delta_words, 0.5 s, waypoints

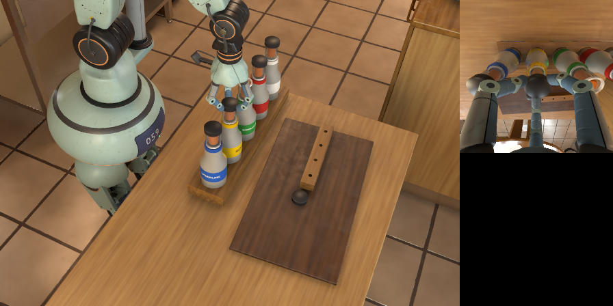R 9 900 937, 1 100 0, 83 -1 56, 37, tips 0 -24 145, 24 14 145, -24 14 145. Base. Camera 1145, 1 76 65, 100 -1 0

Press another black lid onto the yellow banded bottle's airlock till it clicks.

R right 3 up 24 near 2 tipaway 0 open 16t500488501i508505501m492505501 B500500500
